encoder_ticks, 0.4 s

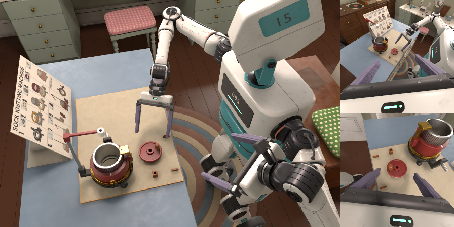R joints 96 71 -105 131 -100 42 8, 427 -141 93, 37 53 -77, 82 -57 0, 122. L joints 91 71 -32 107 -46 97 3, 337 228 430, 22 -73 -64, -86 -45 22, 128. Torso joints 363. Base. Camera 612 559 1161, -22 -57 -79, -93 38 -2
3142,2852,855,3544,912,2526,2145,122,3078,2861,1688,3266,1527,3150,2085,128,363,0,0,2048

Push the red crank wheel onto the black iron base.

3121,2822,850,3525,884,2510,2160,122,3078,2860,1688,3265,1527,3150,2084,128,363,0,0,2048
